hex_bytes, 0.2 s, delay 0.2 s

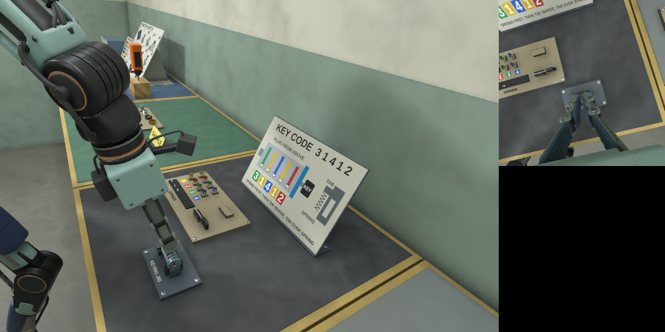R -107 364 378, 24 96 14, 51 0 -86, 8. Camera 437, 4 49 87, 100 -9 0

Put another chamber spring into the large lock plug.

8906D87F2800800800EF4
